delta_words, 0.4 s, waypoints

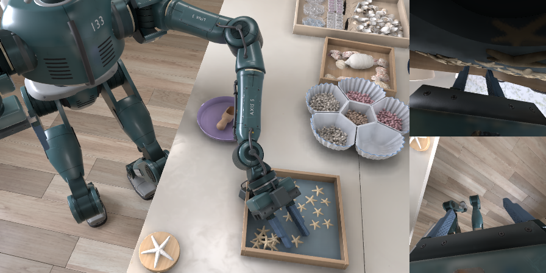R -371 577 433, 0 100 0, -84 0 -54, 110. L 204 775 358, 50 46 -73, 83 0 56, 38. Camera 797, 0 77 64, 100 0 0

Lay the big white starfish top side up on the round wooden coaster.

L left 2 down 3 near 1 tipaway 2 tipleft 1
